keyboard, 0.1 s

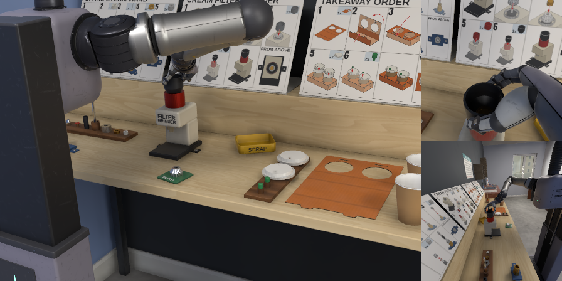R -124 387 1559, -54 71 46, 64 0 76, 55, tips 13 4 105, 20 72 105, 5 71 105, -8 33 55. Base. Camera 603, -2 35 94, 100 5 0

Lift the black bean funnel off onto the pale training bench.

> r5 x18 thumb 1 5 -1 index 0 -2 0 middle 0 -2 -1
